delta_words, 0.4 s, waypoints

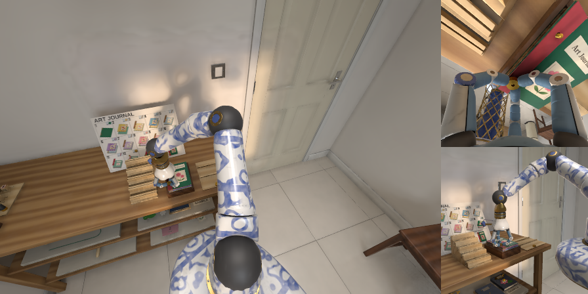R -246 723 482, 0 100 1, 89 -1 45, 15, tips 0 -18 130, 12 8 131, -12 8 131. Base. Camera 1601, 0 70 71, 100 0 0

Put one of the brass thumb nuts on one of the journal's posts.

R left 2 down 1 near 4 cw 17 close 14t500501499i496498498m504494497 B500499500
